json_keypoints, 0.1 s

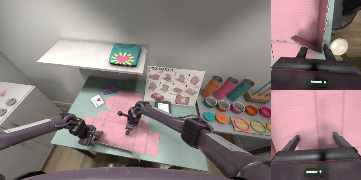R 441 55 16, 4 20 -98, 98 -21 0, 110. L 330 275 38, -4 -17 -98, -98 20 1, 50. Base. Camera 126 3 835, 62 1 -78, 2 -100 0
{"right": {"points": [436.4, 31.9, 133.9, 377.9, 68.8, 16.3, 504.9, 42.0, 16.3]}, "left": {"points": [334.6, 294.9, 156.1, 295.6, 281.7, 38.1, 364.1, 267.7, 37.8]}, "base": [0.0, 0.0, 0.000]}

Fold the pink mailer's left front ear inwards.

{"right": {"points": [433.3, 31.1, 119.3, 374.2, 67.8, 1.8, 501.7, 42.0, 1.6]}, "left": {"points": [330.2, 269.7, 155.4, 290.9, 256.4, 37.5, 359.6, 242.3, 37.1]}}
